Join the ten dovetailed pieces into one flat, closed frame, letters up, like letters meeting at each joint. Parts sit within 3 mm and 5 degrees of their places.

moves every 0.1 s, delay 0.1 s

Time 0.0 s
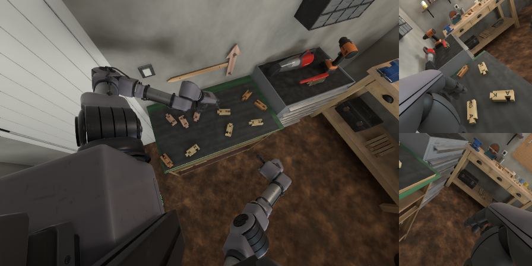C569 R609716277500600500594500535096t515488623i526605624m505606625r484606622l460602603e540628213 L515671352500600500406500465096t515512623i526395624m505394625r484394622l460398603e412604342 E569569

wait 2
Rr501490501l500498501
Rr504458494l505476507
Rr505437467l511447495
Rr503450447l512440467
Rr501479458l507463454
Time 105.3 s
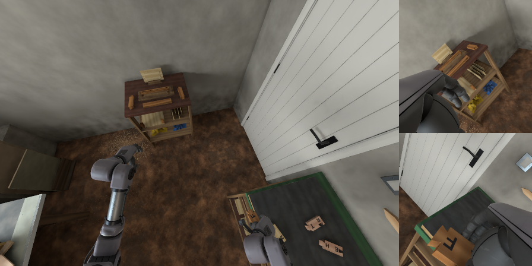C563 R574705225500600500589500545040t515519624i523573625m505573625r488543555l472541551e575626137 L419676300500600500500500400066t515494624i524413625m505413625r489460566l473462559e422652200 E500563

B491463431
B490459426
B489457422
B488456419
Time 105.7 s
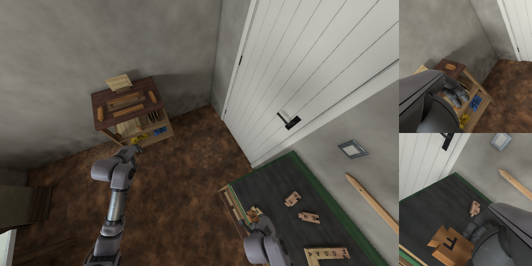C563 R574705225500600500589500545040t515519624i523573625m505573625r488543555l472541551e575626137 L419676300500600500500500400066t515494624i524413625m505413625r489460566l473462559e423652201 E500563

B488454415
B488453413
B487452412
B487453413
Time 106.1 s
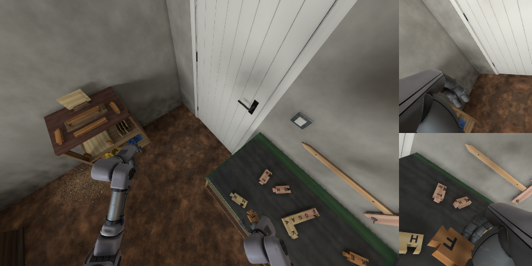C563 R574705225500600500589500545040t515519624i523573625m505573625r488543555l472541551e575626136 L419676300500600500500500400066t515494624i524413625m505413625r489460566l473462559e423652201 E500563

B488455416
B489457419
B489458421
B490460427
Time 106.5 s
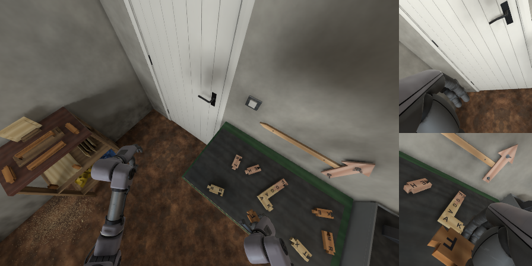C563 R574705225500600500589500545040t515519624i523573625m505573625r488543555l472541551e575626137 L419676300500600500500500400066t515494624i524413625m505413625r489460566l473462559e423652201 E500563

B491463432
B492466438
B493470444
B494474453
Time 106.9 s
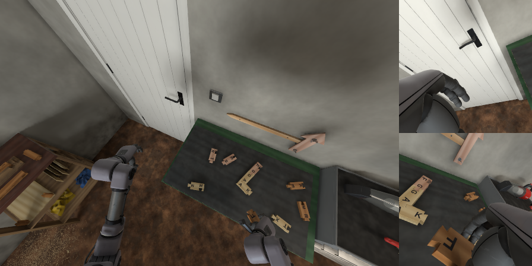C563 R574705225500600500589500545040t515519624i523573625m505573625r488543555l472541551e575626137 L419676300500600500500500400066t515494624i524413625m505413625r489460566l473462559e422652200 E500563

B495479462
B496484470
B498489479
B499494488
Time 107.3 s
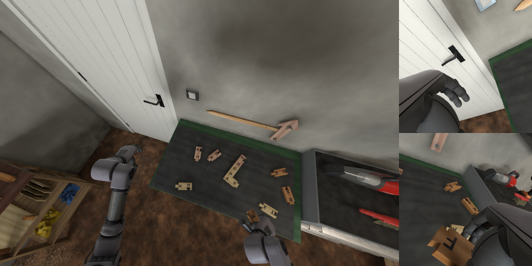C563 R574705225500600500589500545040t515519624i523573625m505573625r488543555l472541551e574626139 L419676300500600500500500400066t515494624i524413625m505413625r489460566l473462559e421652199 E500563

hold
hold
hold
hold
